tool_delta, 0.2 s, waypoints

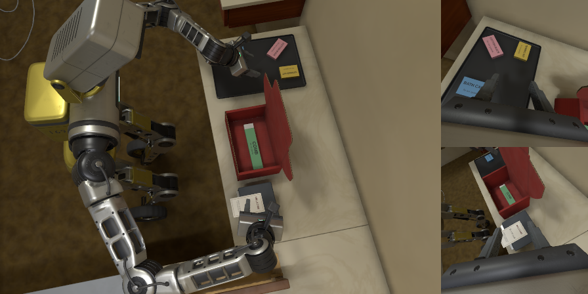R 100 997 159, 8 75 66, 99 0 -12, 54. L 105 1108 672, 64 74 19, 28 1 -96, 64. Base. Camera 1204, -1 95 32, 100 1 0

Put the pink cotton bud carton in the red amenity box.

R500500500 L521469535519500479500 B500500500
